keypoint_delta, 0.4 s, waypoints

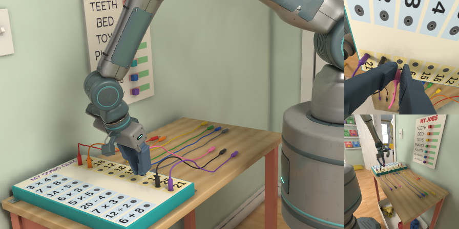R -108 456 1063, 24 92 32, -74 -3 67, 10. Base. Camera 535, -2 29 96, 100 5 0

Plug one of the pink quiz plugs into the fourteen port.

R499516500493499507509500493 B500500500
